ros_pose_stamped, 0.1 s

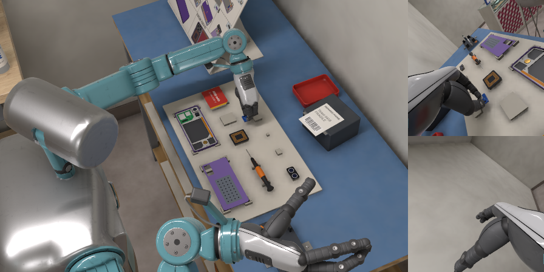R 439 -427 600, 98 15 15, 15 -99 -4, 96, tips 15 -12 123, 21 106 124, 4 106 125. L 597 237 48, 0 1 -100, 0 100 1, 0, tips 15 -36 123, 16 -57 124, 6 -45 64. Base. Camera 171 -765 1305, 17 61 -78, 92 -38 -9
right_pose: {position: {x: 0.4393, y: -0.4266, z: 0.6001}, orientation: {x: -0.652, y: -0.034, z: -0.754, w: 0.073}}
right_gripper: {position: 0.0960}
right_thumb: {thumb_x: 0.0150, thumb_y: -0.0120, thumb_z: 0.1231}
right_index: {index_x: 0.0212, index_y: 0.1056, index_z: 0.1243}
right_middle: {middle_x: 0.0040, middle_y: 0.1063, middle_z: 0.1253}
left_pose: {position: {x: 0.5969, y: 0.2367, z: 0.0483}, orientation: {x: 0.000, y: -1.000, z: -0.003, w: 0.001}}
left_gripper: {position: 0.0000}
left_thumb: {thumb_x: 0.0153, thumb_y: -0.0364, thumb_z: 0.1233}
left_index: {index_x: 0.0160, index_y: -0.0575, index_z: 0.1243}
left_middle: {middle_x: 0.0064, middle_y: -0.0448, middle_z: 0.0644}
base: {forward: 0.0000, left: 0.0000, turn_left: 0.000}

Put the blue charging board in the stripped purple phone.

left_pose: {position: {x: 0.5506, y: 0.2322, z: 0.0523}, orientation: {x: -0.002, y: -1.000, z: 0.001, w: 0.002}}
left_gripper: {position: 0.0001}
left_thumb: {thumb_x: 0.0155, thumb_y: -0.0391, thumb_z: 0.1224}
left_index: {index_x: 0.0160, index_y: -0.0555, index_z: 0.1239}
left_middle: {middle_x: 0.0063, middle_y: -0.0449, middle_z: 0.0650}
